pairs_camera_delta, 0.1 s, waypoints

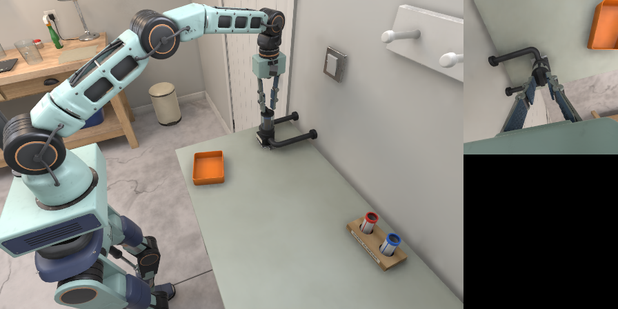R 131 -182 958, 7 74 67, -94 27 -20, 28. Base. Camera 697, -8 -73 -67

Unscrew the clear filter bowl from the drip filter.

position x=+1 y=+6 z=+5 rotation rx=+0.1 ry=+0.1 rz=+0.0 | base forward=+0 left=+0 turn_left=+0.0
